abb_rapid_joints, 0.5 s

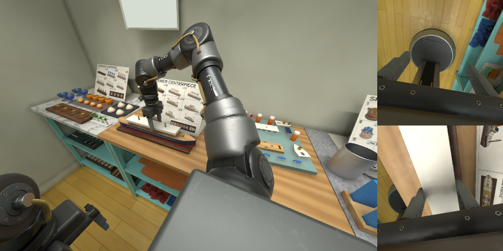R joints -40 136 19 93 -57 32 124, 510 -504 92, 0 0 -100, 5 -100 0, 58. L joints 124 -3 -91 123 -67 26 -138, 317 -21 127, 0 0 -100, 0 -100 0, 110. Torso joints 596. Base. Head -63 35. Camera 90 -79 489, 37 -73 -58, -89 -45 0
T_ROB_R: MoveAbsJ [-40.2,136.4,19.3,93.1,-56.9,32.0,124.1], vmax, fine, tool0;
T_ROB_R: g_MoveTo 57.5;
T_ROB_L: MoveAbsJ [124.3,-3.3,-91.4,123.2,-66.9,26.2,-138.4], vmax, fine, tool0;
T_ROB_L: g_MoveTo 110.0;
Set_torso [596.5];
Set_base [0.0,0.0,0.0];
Set_head [-63.0,35.4];

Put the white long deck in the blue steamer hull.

T_ROB_R: MoveAbsJ [-41.4,135.8,19.6,93.6,-56.0,30.5,124.7], vmax, fine, tool0;
T_ROB_R: g_MoveTo 47.0;
Set_base [-0.1,0.0,0.0];
